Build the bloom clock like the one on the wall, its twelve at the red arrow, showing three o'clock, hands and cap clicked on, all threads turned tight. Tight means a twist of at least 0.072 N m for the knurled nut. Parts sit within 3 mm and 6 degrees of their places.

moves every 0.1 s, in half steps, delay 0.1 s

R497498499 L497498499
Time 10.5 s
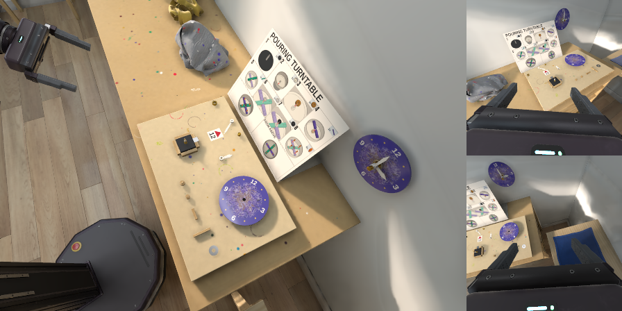C564 R492586210559578522527506404110e415560137 L413616364587549499489517402110e295618337

B504503497
B514510488
B527518476
L504506509 B538525466
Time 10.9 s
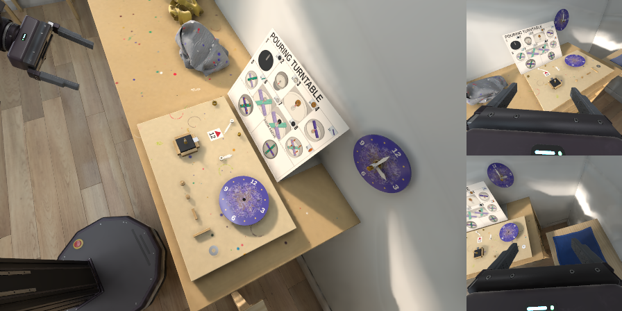C564 R492586209559578521525507403110e414560140 L417615365587549497487518402110e297618341

B545529462
B545530462
R502500499 B540527466
B531520473
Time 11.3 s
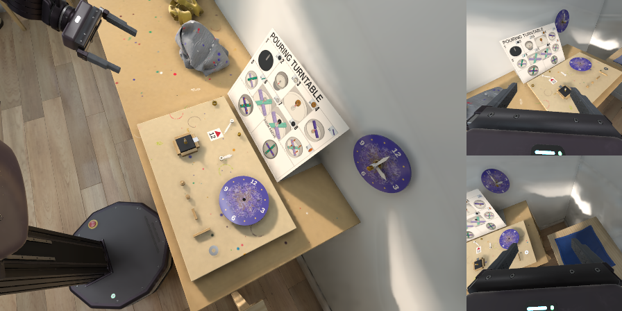C564 R497586219561578513514506401110e411560155 L440616382586549487476516404110e316618368

B518512483
hold
hold
hold
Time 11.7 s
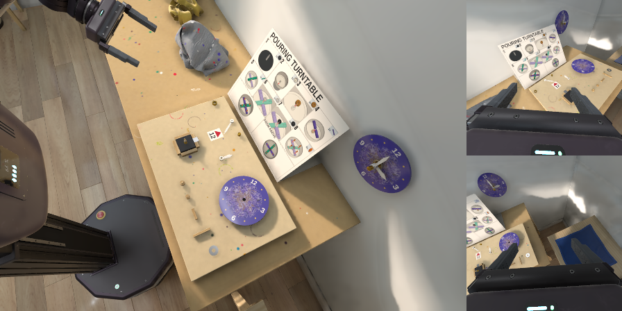C564 R498586220562578511509506401110e408560163 L448616385586549483472517406110e327619380

hold
hold
hold
hold
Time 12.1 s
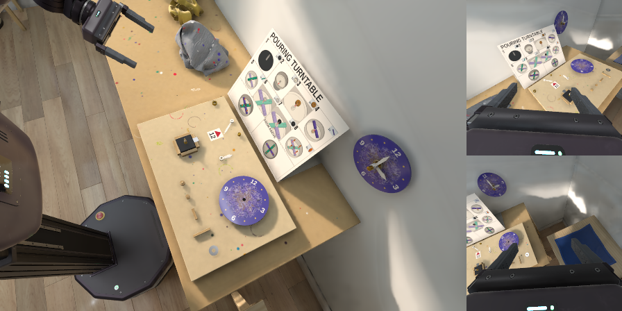C564 R498586220561578511509506401110e409560162 L448616385586549483472517405110e327618380

hold
L495496496
hold
R503502505501496502460 L502502496501500502500
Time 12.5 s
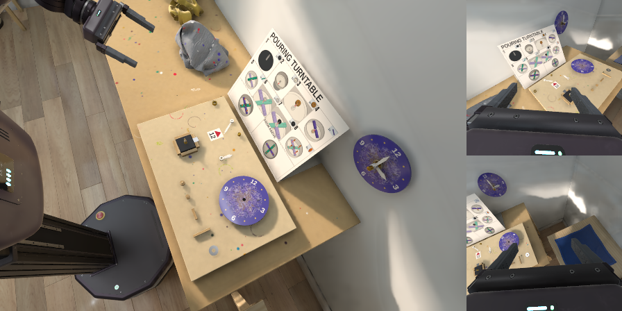C564 R498586220562578511509506401110e409560162 L448616385586549483472517405110e327618380

R510510520503486505500e503486505 L513512487503502505500
R518518536507474510500e503472508 L525522472505506508500
R528528551511462514500e518470505 L537532457508508512500
R529528552512460511500e536486500 L535534455507508515500
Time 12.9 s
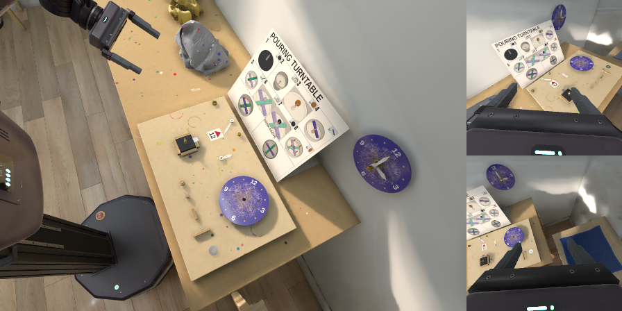C564 R501589225555581522523511403086e410557163 L452619381583553482468518407110e328616384

R517516527507476507500 L519520474e526488529
R502502506 Le521524499
R494498502 L495498496500500500460e521534491
R504508521506486501500 L510510482503504505500e529498519
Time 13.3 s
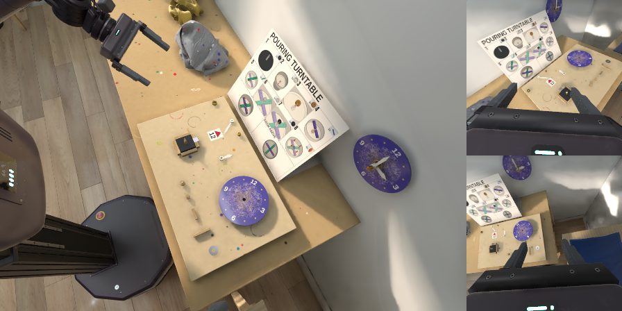C564 R505593231546582533536517408070e415555163 L456623376579558482465519408110e333613390

R521526546509466506500 L533530459508508512500e544452557
R533538558510458508500 L545538452507510515500e557428570
R532540553509464506500 L540536459506508513500e558448553
R522534545508468505500 L530530466505506511500e565488530
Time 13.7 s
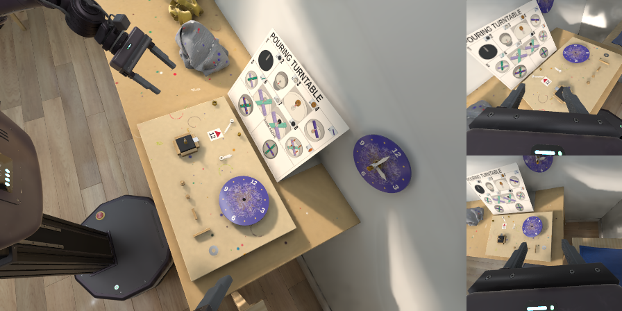C564 R509599241533581548556524420070e425557163 L463629368573566480458519411071e343606400

R512528545508468502500 L523526466505506511500
R513536553508464502500 L526530459506510513500
R522554567507456503500 L537538447507512515500e614546495
R527574575506450501500 L552544440506514517500e625526495
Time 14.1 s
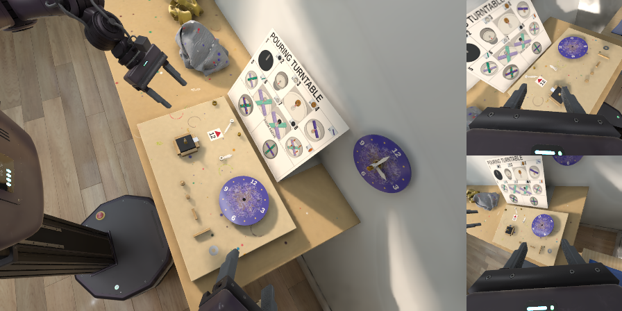C564 R514607252517579559574529440070e440562164 L470636359565573479451519415070e359608404

R527586578506446498500e618620564 L557548437507516522500e628502495
R520590578504444495500e600590576 L553548435509516521500e623486491
R510592574501444490500e585550576 L547548433508516519500e616478484
R506596565497444488500e575522578 L546548435505516518500e612470477
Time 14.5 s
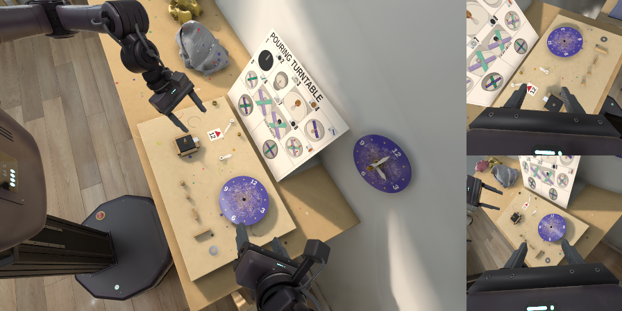C564 R520627269492577564592530475070e465585177 L483647345550583477439515422070e386611402

R509602554494444483500e569504581 L547546436505516518500e610460471
R517604541490442478500e564492585 L550548437503518519500e608464456
R527600523488442474500e558482586 L551548436503518519500e603466445
R533588507484442472500e552472588 L548548438502516518500e595478433
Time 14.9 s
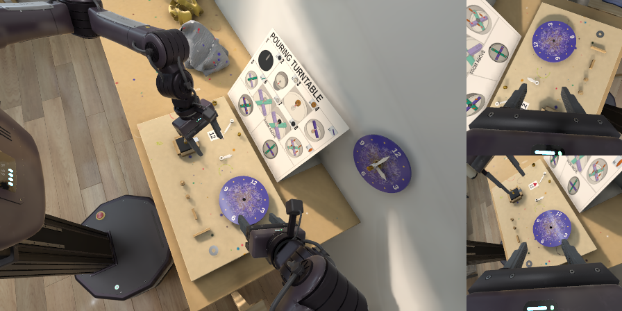C564 R524649280477582552597517516070e480587194 L494658331534590474428507431070e410603396

R541574493483442470500e546464589 L543548446503514515500e578492430
R541566490483448470500e536468584 L533550455502512511500
R528570496485458477500e528480580 L523550469502506506500
R512570504490472485500e518496565 L515544479499502503500
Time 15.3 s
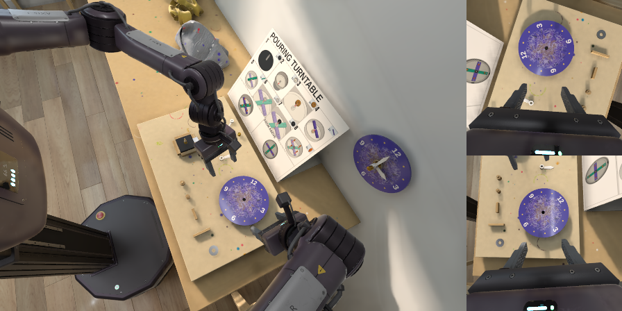C564 R533666279478592533585502553070e490580212 L504670320521594473421501439070e427600382

R498554508496488493500e510508541 L506534487
R490536507 L502522492
L498508497
R494502502 L498500501
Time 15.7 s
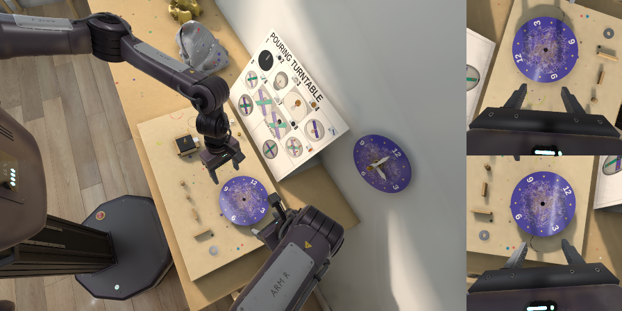C564 R534677280479594527579500561070e492580220 L506677317520594473420500439070e430603376

R496498501499500498500
hold
hold
hold
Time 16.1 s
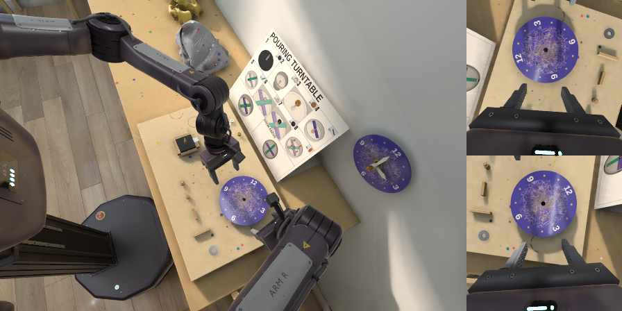C564 R534677280479594527579500561070e492580220 L506677317521594473421500439070e430603376

hold
R494496502 L494496502
R494494502
hold
hold
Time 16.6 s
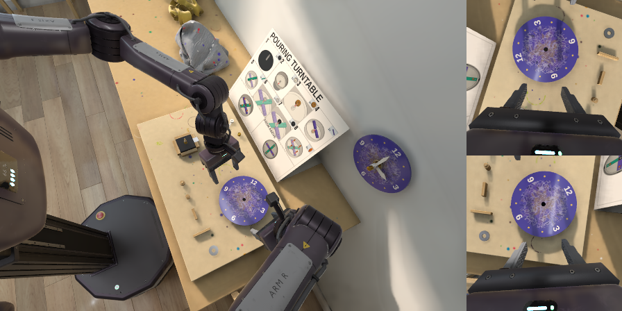C564 R533676280480594527580500561070e492580219 L505676317521594473421500439070e429603377

hold
R495516508 L501514497
R494532513 L504530495
R494536513 L505536497
R495530510500498500500 L504532495
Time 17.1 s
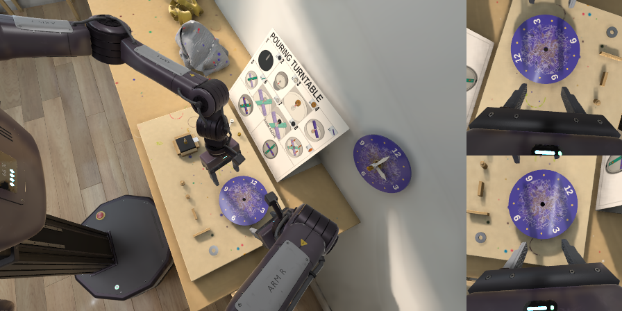C564 R533680282479594527579500561070e492582221 L506680317521594473421500439070e430604375

R491522508 L503522493
R489512509500500500500 L505510492
R488504510 L503504491
R488500510 L505500490
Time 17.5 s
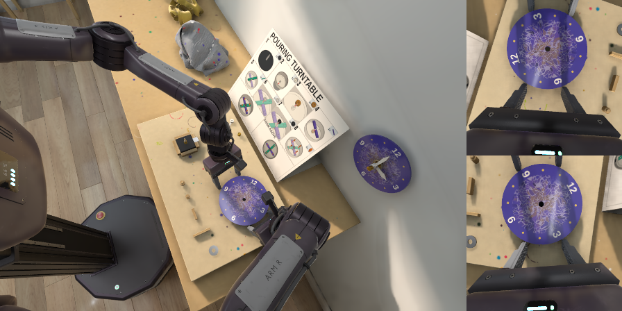C564 R532685284479594527579500561070e492585224 L508685315521594473421500439070e431606372

R491498508 L503498493
hold
hold
R491480508 L500480493
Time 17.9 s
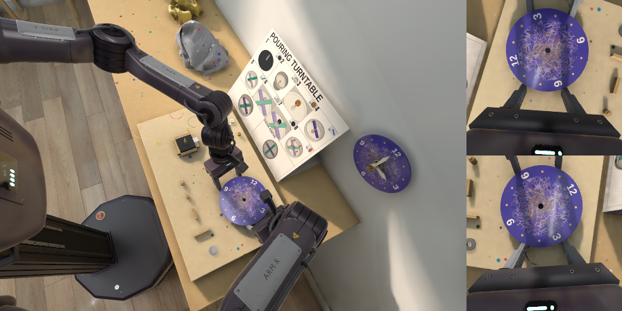C564 R532686284479594527579500561071e492585224 L509686314520594474421500439071e432606370

R491462508 L500460493
R489444509 L499442496
R483436514503502501500 L492434503498502497500
R462444530503508501500 L479442523496508498500
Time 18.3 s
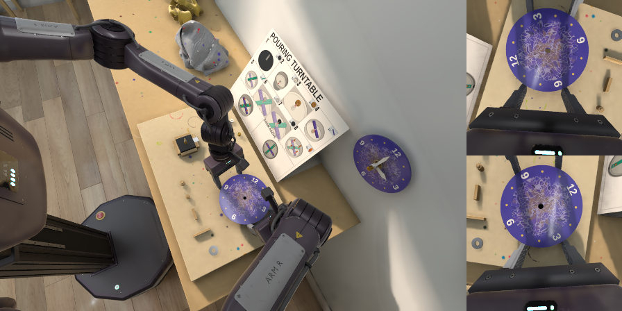C564 R532679285480594526579500561071e492582222 L508679315520594474421500439071e432603372

R438460545501514502500 L462458544497516499500
R423476557501520502500 L453476559497522499500
R415490564501522502500 L447488565499522498500
R414496566501520502500 L447496565499522498500
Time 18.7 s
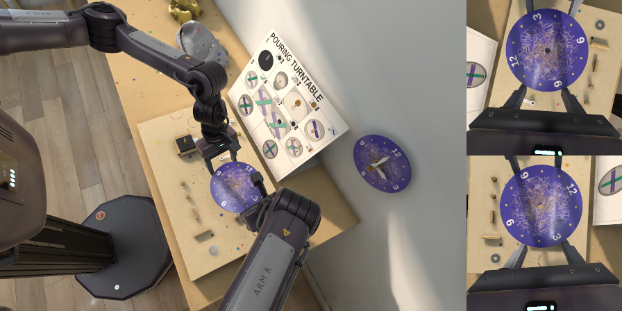C564 R521671292483594529586500552071e491579215 L501671324517594471415500448071e426600382

R414496566503520501500 L446498564497524499500
R414496566503522501500 L446496564497524499500
R414496566503522501500 L446496564499524498500e455476544
R415496567503522501500 L446496564499524498500e461458542
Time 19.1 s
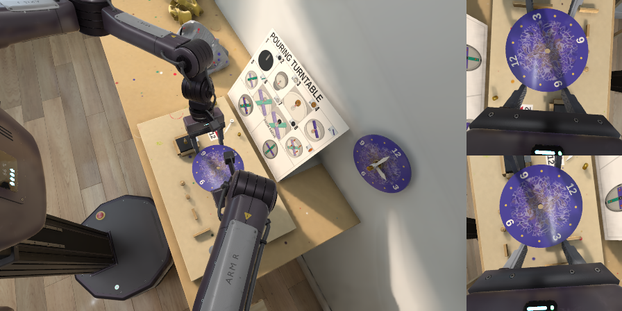C564 R504671304488594531593500536071e491583215 L490671339512594469407499463071e416598394

R415496567503520501500 L445498562497524499500e462460537
R415496567503520501500 L447498561497522499500e461462532
R416496569501522502500 L447498561499522498500e461470528
R419496567501520502500 L449496557499522498500e460474523
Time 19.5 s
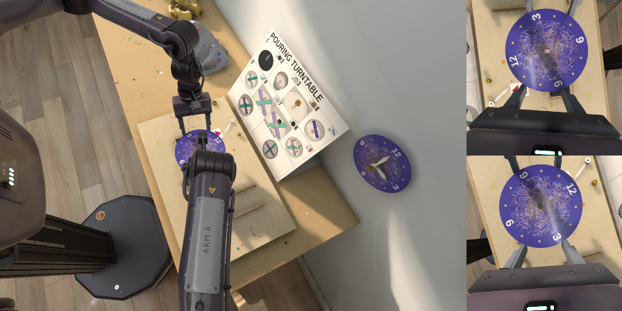C564 R487671317494594533598499520071e492587223 L479671354507594467402500479071e406589402

R427498560503518501500 L453500549497520499500e470474517
R447508544503514501500 L467512531497516499500e484484508
R470520527 L480522513
R487524513503502501500 L492526498500504500500
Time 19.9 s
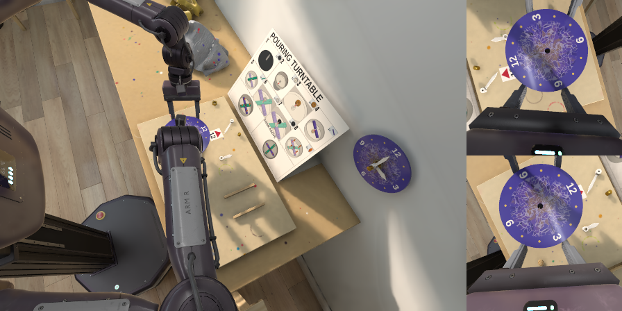C564 R472672329498594533600500506071e492590236 L469672366502594466400500493071e399584407

R496520505 L497522492
R499510503 L499510491
R498500504
L497498492
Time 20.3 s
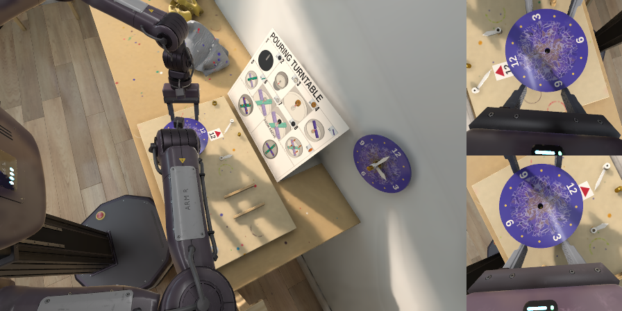C564 R471677330498594533600500505071e492593237 L469676367502594466400500495071e399586407

R498496504503500501500
hold
R499502503503502501500 L502502492500502500500
R499508506503504501500 L502508492500504500500
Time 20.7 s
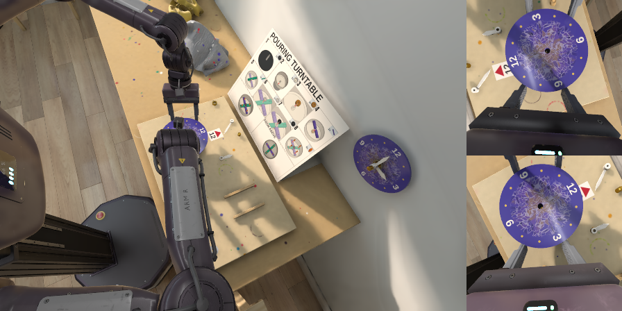C564 R470677330498594533600500505071e492593237 L468677368502594466400500495071e399586406

R499512506 L502512492
R499512506 L499514491
R498510504503500501500 L499514491
R498512504 L499514491
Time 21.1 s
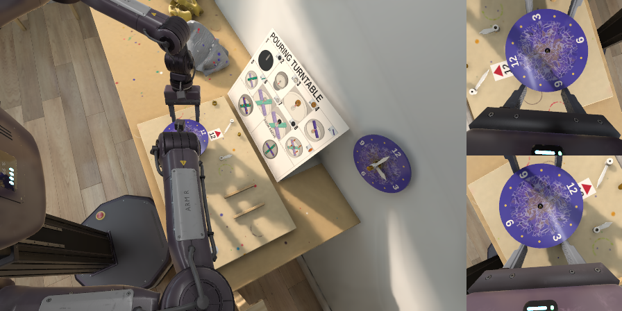C564 R470680330498594533600500504071e491595238 L469679368501594467400500496071e400587406

R499514503 L499514491
R499514503 L499514491
R498512504 L499514491
R498510504 L497512492
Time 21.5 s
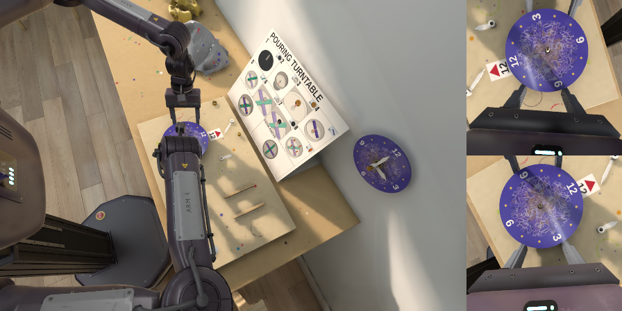C564 R470683330498594533600501504071e491596238 L469683368501594467400500496071e401588405

L499506491
L499500491
hold
hold
R501498497503500501507 L499498498498500501507
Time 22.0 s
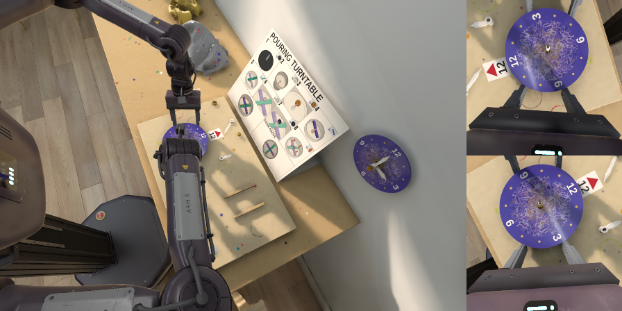C564 R470685330498594534600501504071e490597238 L469685368501594467400500496071e401589405

R501498490 L499498506
R500498486 L499496510
R499494484 L498492511
R498476489 L497470507
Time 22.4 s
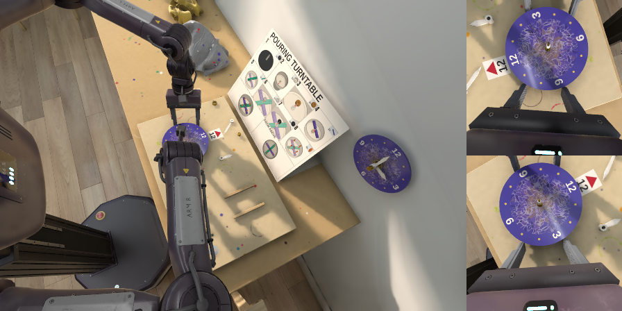C564 R471685329498594534600501504078e490597236 L469685369500594466400499496070e401589405

R502458489499502498500 L499450503501494502500
R513452468501514497500 L506452506502468511500
R525456439499530496462 L513464513506440520460
R536474412501542494500 L518480517507424526460
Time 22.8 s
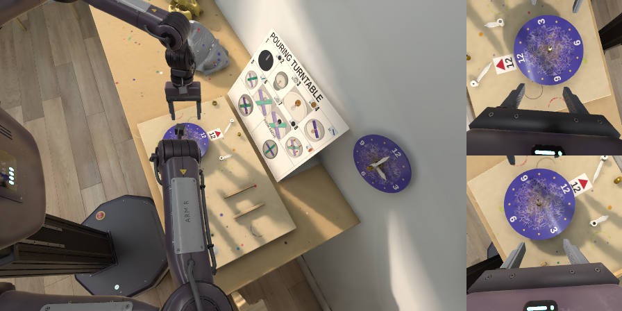C564 R472678325500594535600500499078e491594231 L470677371501594467401496486078e400586406

R543490401503548493500 L518494517507418526460e527496490
R545500392505550492500 L518500517506416524500e522492490
R544500395506550491500 L519498519508416523500e526498488
R541500395509550492500 L518500520510416522467e527494487
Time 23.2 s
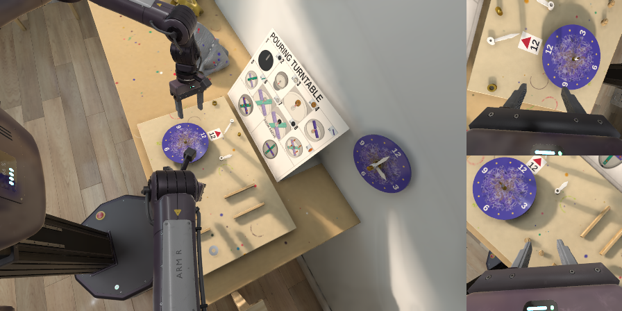C564 R481674305517593534594496465044e488591211 L474675375501596472429481432064e403585405

R542498396511550491500 L516500518509416521500e523492488
R544498395513550491500 L518500520508414519500e527490487
R542500396516548492500 L518500520509414518500e526492485
R541502402516544492500 L518500520508414516500e525492486
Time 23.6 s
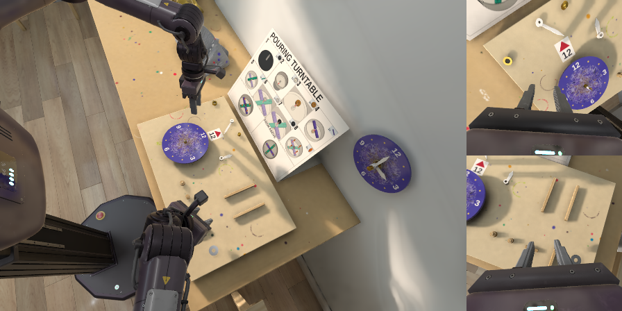C564 R491674282535588531573495432040e475588187 L478675380500598478488479403038e408583403

R536504412515538490500 L519500521507414515500e526496485
R522514445510524493500 L519498521509414513500e528494484
R509524477505510497500 L517500522509412513500e522498483
R502518496 L517500522508412512500e525498484
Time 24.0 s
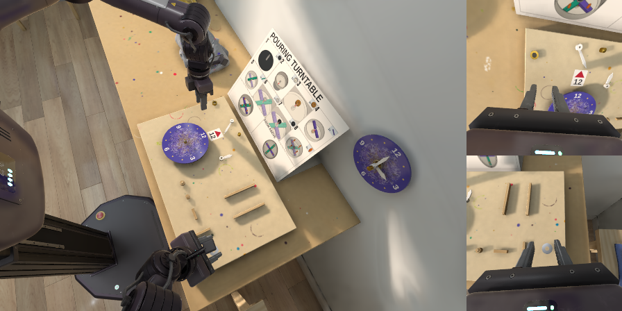C564 R498676264548583529552500415040e460582173 L483675384501599485551487415031e412582400

L519500521507414510500e524498482
L518498520508414509500e527494480
L516498521510412508500e525500479
L518498520509412506500e524504478
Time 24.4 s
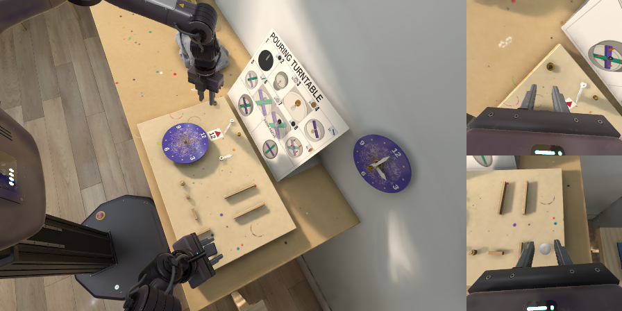C564 R499678263548583529551500414040e460583173 L487675389500600491593497465031e417581397

L515500519508414505500e525502479
L516500521508416502500e521506481
L515502519508422502500e524504478
L508516512506446501500e526506478
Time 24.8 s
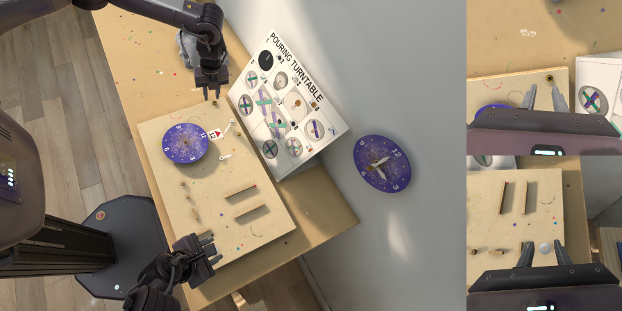C564 R499678263548583529551500414040e460583173 L492675393500600497596500529031e421581393

L504524507502472499500
L498520501
L497506502500498500500
hold
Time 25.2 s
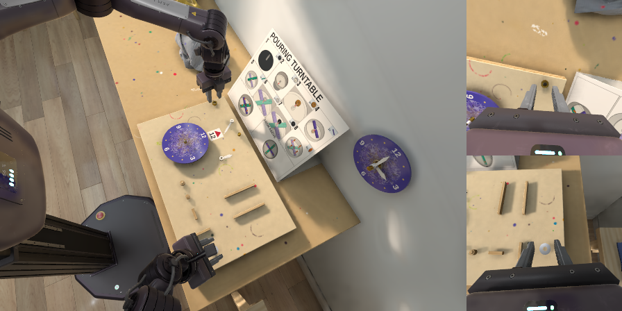C564 R499678263548583529551500414040e460583173 L493679395500600499585500553031e424583391

hold
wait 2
R498500501 L496500498
hold
hold
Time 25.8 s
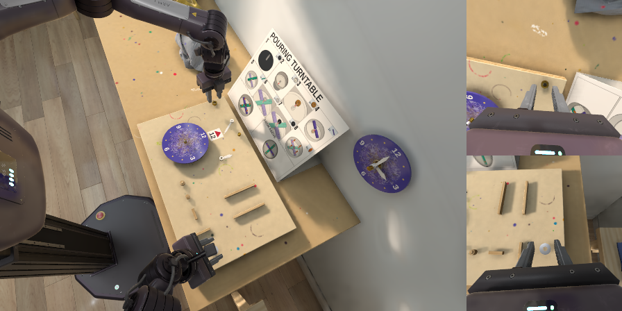C564 R499678263548583529551500414040e460583173 L493680395500600500585500553031e424583390

hold
R497518499
R497536499
R498536501
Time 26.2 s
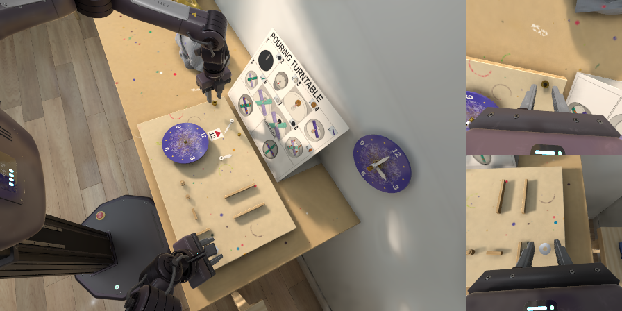C564 R499681263548583529551500414040e461584173 L493680395500600500585500553031e424583390

R500524500500502500500
R497510499
hold
R496502498500500500484
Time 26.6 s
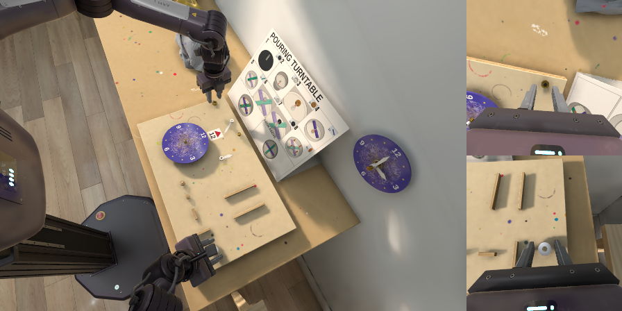C564 R499685263549583529550500414040e463586175 L493680395500600500585500553031e424583390

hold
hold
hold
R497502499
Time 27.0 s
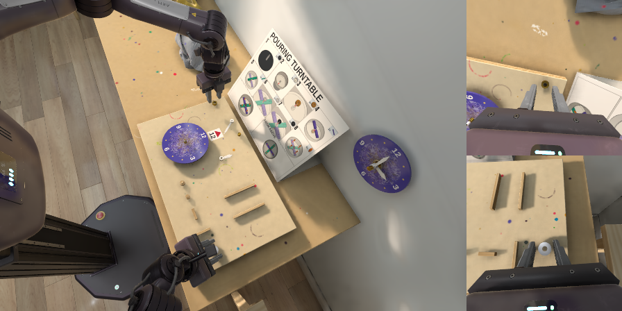C564 R499685263549582529550500414028e463586175 L493680395500600500585500553031e424583390

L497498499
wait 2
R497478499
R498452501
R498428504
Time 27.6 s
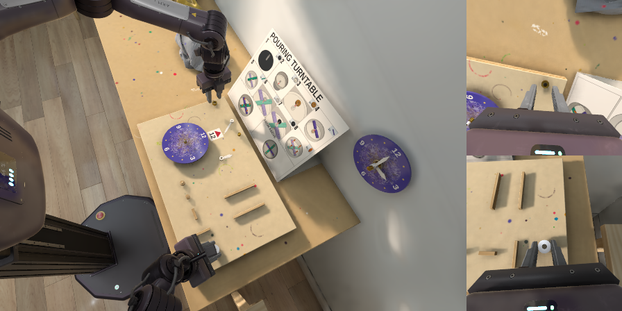C564 R499684263548583529551500414026e462586175 L493680395500600500585500553031e424583390

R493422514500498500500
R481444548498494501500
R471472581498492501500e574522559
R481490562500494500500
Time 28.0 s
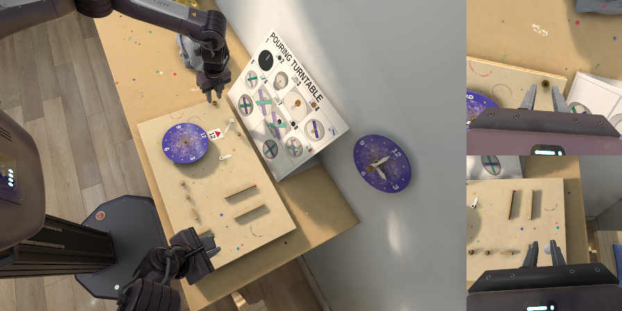C564 R497669268548583529552500415024e462583174 L493679395500600500585500553031e424583391

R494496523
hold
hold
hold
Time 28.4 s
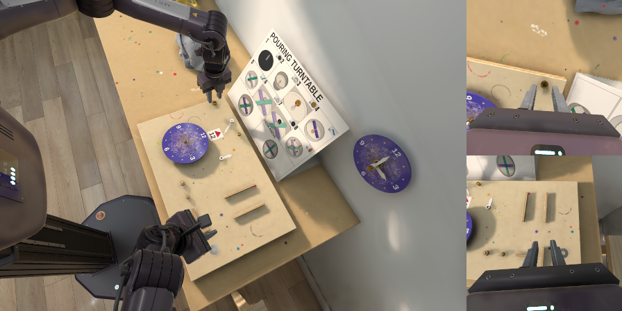C564 R495668276547583531554500416024e469585180 L493680395500600500585500553031e424583391

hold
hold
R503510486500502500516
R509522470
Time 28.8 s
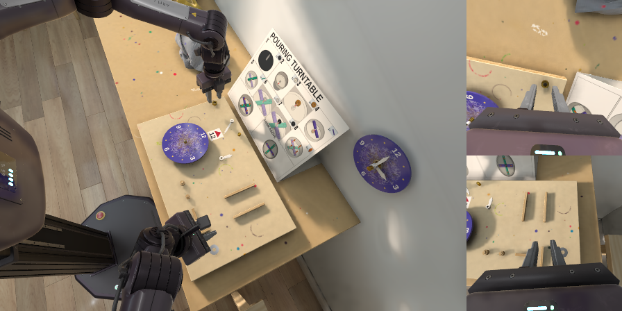C564 R495668276547583531554500416024e469585180 L493680395500600500585500553031e424583390

R513534458500502500500 L496496498
R514538452499504498500
R513532461
R509522473502502499500
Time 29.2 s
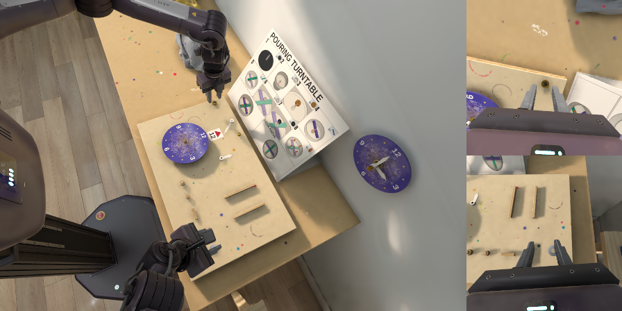C564 R498675268548583529552500415040e463584175 L493679395500600500585500553031e424583391

R503510486
hold
R497500499
hold
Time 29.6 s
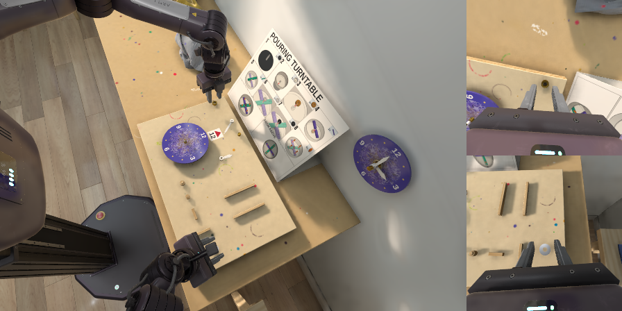C564 R499678264548582529552500414040e461583173 L493679395500600500585500553031e424583390

R498502501
R498518501
R497534499
R497532499
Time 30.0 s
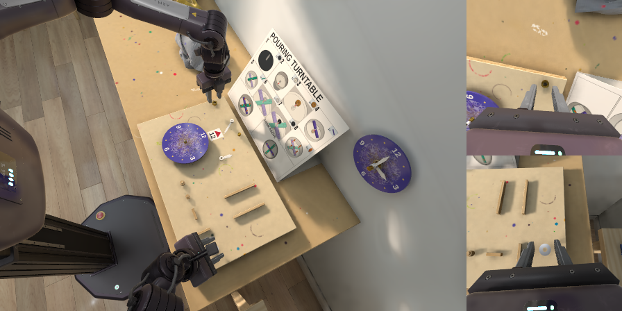C564 R499681264548583529552500414040e461584174 L493679395500600500585500553031e424583390

R496522501
R496512501
hold
R497502499498500501484
